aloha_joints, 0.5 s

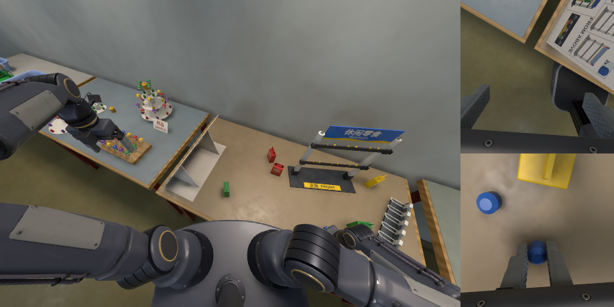R joints -56 -58 -125 131 -111 47 79, 114 -434 25, -1 0 -100, -91 -42 1, 21. L joints 18 3 -2 93 -19 77 -17, 370 411 402, 0 0 -100, 0 -100 0, 110. Torso joints 567. Base. Head 0 54. Camera 43 -1 831, 58 0 -81, 0 -100 0
[0.315, 0.057, -0.036, 1.622, -0.334, 1.351, -0.296, 1.00, -0.970, -1.013, -2.174, 2.283, -1.941, 0.812, 1.374, 0.19, 0.567, 0.000, 0.000, 0.000, 0.002, 0.950]

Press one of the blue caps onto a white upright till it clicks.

[0.315, 0.057, -0.036, 1.620, -0.333, 1.354, -0.296, 1.00, -1.000, -0.725, -1.892, 2.330, -1.483, 0.840, 1.334, 0.00, 0.567, 0.000, 0.000, 0.000, 0.003, 0.950]
